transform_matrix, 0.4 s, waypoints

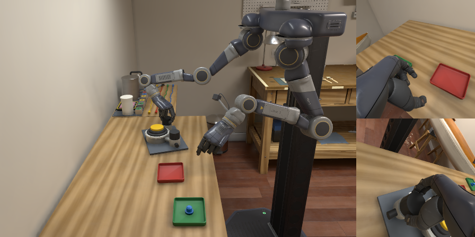R 520 -227 78, -1 0 -100, -74 67 1, 44, tips 15 16 124, 23 75 125, 6 74 125, -10 43 56, -22 42 51. L 420 253 144, 33 -33 -88, -70 -71 0, 29, tips 15 -16 125, 15 -77 125, 6 -43 75, -10 -40 66, -21 -39 59. Base. Camera 629 1219 692, -11 -92 -39, -99 13 -3
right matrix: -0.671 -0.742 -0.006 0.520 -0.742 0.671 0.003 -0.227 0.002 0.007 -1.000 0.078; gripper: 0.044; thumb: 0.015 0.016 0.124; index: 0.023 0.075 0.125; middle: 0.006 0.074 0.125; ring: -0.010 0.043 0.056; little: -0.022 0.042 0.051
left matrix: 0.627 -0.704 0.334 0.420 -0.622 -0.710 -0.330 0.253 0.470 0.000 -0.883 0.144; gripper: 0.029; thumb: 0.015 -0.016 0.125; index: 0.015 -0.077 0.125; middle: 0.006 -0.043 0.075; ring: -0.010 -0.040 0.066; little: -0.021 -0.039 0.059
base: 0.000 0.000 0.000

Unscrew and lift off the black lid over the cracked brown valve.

right matrix: -0.863 -0.505 0.000 0.520 -0.505 0.863 0.002 -0.227 -0.001 0.002 -1.000 0.078; gripper: 0.051; thumb: 0.015 0.012 0.124; index: 0.023 0.079 0.125; middle: 0.006 0.079 0.125; ring: -0.011 0.043 0.055; little: -0.021 0.041 0.051
left matrix: 0.627 -0.704 0.334 0.420 -0.622 -0.710 -0.331 0.253 0.470 0.000 -0.883 0.144; thumb: 0.015 -0.017 0.124; middle: 0.006 -0.043 0.074; ring: -0.011 -0.040 0.066
